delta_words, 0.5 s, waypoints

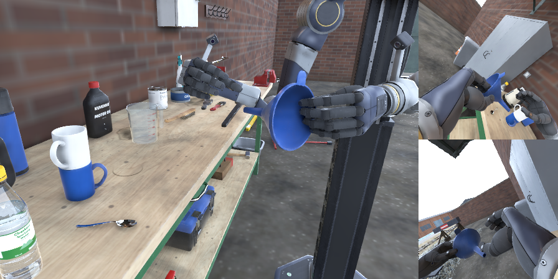R 40 96 556, 70 21 -69, -58 -41 -71, 41, tips 15 18 124, 21 75 125, 3 75 126, -13 76 121, -27 77 109. L 177 122 488, -95 16 27, 28 4 96, 0, tips 16 -38 124, 20 -54 125, 5 -52 125, -13 -55 121, -28 -63 109. Camera 422, 0 36 93, 100 -1 0

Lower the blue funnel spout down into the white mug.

R right 3 up 24 near 3 tipnear 1 ccw 5 tipleft 17t500500500i500500500m500500500r500500500l500500500 L right 10 down 2 near 11 tipnear 19 cw 10 tipright 5 close 1t501491497i500506498m500502499r500500500l500500500
